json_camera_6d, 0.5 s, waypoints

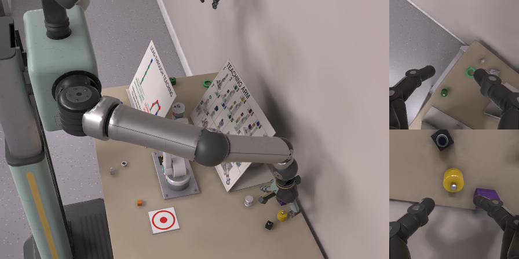R 305 258 1685, 15 61 78, -52 -62 59, 49, tips 0 -35 145, 23 98 133, 0 32 146, -23 98 133. L 56 -527 2070, 18 52 84, 73 50 -47, 49, tips 0 35 145, 23 -101 131, 0 -32 147, -23 -101 131. Base. Camera 1432, 3 -71 -71
{"right": {"position": [0.305, 0.258, 1.685], "rotation": [-0.842, 0.489, -0.228, -0.519, -0.621, 0.588], "gripper": 0.049, "thumb": [0.000, -0.035, 0.145], "index": [0.023, 0.098, 0.133], "middle": [0.000, 0.032, 0.146], "ring": [-0.023, 0.098, 0.133]}, "left": {"position": [0.056, -0.527, 2.070], "rotation": [0.655, -0.698, 0.290, 0.733, 0.495, -0.466], "gripper": 0.049, "thumb": [0.000, 0.035, 0.145], "index": [0.023, -0.101, 0.131], "middle": [0.000, -0.032, 0.147], "ring": [-0.023, -0.101, 0.131]}, "base": [0.000, 0.000, 0.000]}

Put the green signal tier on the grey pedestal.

{"right": {"position": [0.305, 0.257, 1.685], "rotation": [-0.842, 0.489, -0.227, -0.519, -0.621, 0.587], "gripper": 0.049, "thumb": [0.000, -0.034, 0.145], "index": [0.023, 0.102, 0.129], "middle": [0.000, 0.032, 0.147], "ring": [-0.023, 0.102, 0.129]}, "left": {"position": [-0.039, -0.365, 2.129], "rotation": [0.553, -0.564, 0.613, 0.832, 0.404, -0.380], "gripper": 0.049, "thumb": [0.000, 0.034, 0.145], "index": [0.023, -0.103, 0.129], "middle": [0.000, -0.032, 0.147], "ring": [-0.023, -0.103, 0.129]}, "base": [0.000, 0.000, 0.000]}
